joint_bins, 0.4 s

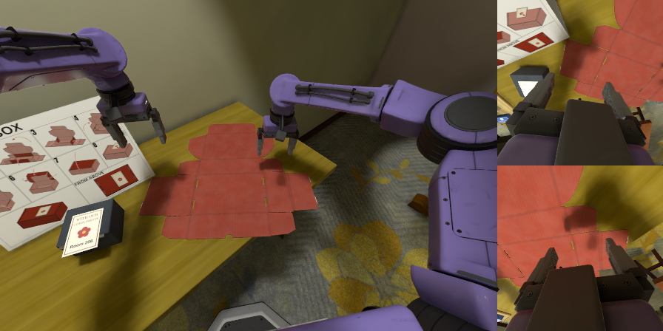R joints 119 30 55 80 -33 -90 70, 584 -176 111, 0 4 -100, -10 -99 -4, 94. L joints 148 1 8 76 20 -86 33, 573 206 219, 0 0 -100, 0 -100 0, 94. Torso joints 634. Base. Camera 128 -13 568, 66 -11 -75, -16 -99 0

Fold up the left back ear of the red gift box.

115 125 135 113 124 124 125 255 128 128 128 128 128 128 128 255 128 128 128 128
